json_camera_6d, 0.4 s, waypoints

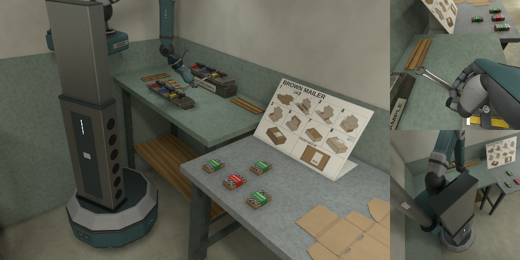R 1 -241 1596, 40 37 84, 38 77 -52, 2, tips 17 34 107, 19 55 109, 7 45 63. Base. Camera 1536, 4 -87 -50
{"arm": {"position": [0.001, -0.241, 1.596], "rotation": [0.835, -0.526, -0.165, 0.381, 0.767, -0.517], "gripper": 0.002, "thumb": [0.017, 0.034, 0.107], "index": [0.019, 0.055, 0.109], "middle": [0.007, 0.045, 0.063]}, "base": [0.000, 0.000, 0.000]}

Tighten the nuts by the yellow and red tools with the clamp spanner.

{"arm": {"position": [0.000, -0.247, 1.597], "rotation": [0.835, -0.538, -0.116, 0.412, 0.751, -0.517], "gripper": 0.000, "thumb": [0.019, 0.044, 0.101], "index": [0.020, 0.049, 0.106], "middle": [0.007, 0.046, 0.063]}, "base": [0.000, 0.000, 0.001]}
